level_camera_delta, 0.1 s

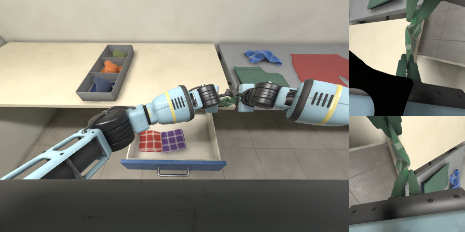R 289 453 428, 0 77 64, -1 -64 77, 9. L 198 459 429, 42 70 58, 0 64 -77, 4. Base. Head 0 54. Camera 1351, 0 81 59, 100 0 0

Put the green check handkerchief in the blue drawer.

R493488492486501500496 L493487490487500499502
